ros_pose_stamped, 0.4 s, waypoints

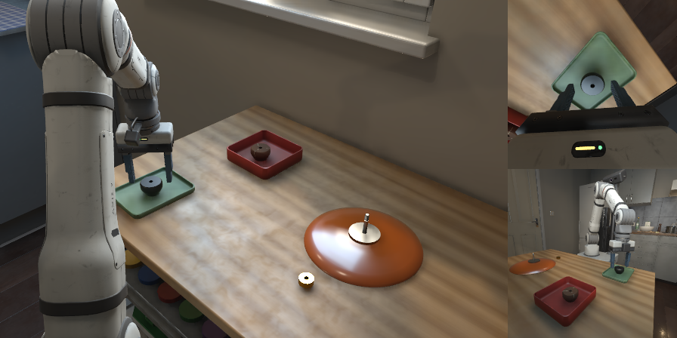R 419 377 808, 0 1 -100, -72 69 0, 70. Base. Camera -74 -399 1404, 61 58 -54, 69 -73 0
pose: {position: {x: 0.4194, y: 0.3773, z: 0.8083}, orientation: {x: -0.393, y: 0.919, z: 0.003, w: 0.001}}
gripper: {position: 0.0696}
base: {forward: 0.0000, left: 0.0000, turn_left: 0.000}

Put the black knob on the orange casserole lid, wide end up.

pose: {position: {x: 0.4200, y: 0.3773, z: 0.7884}, orientation: {x: -0.394, y: 0.919, z: 0.003, w: 0.002}}
gripper: {position: 0.0616}
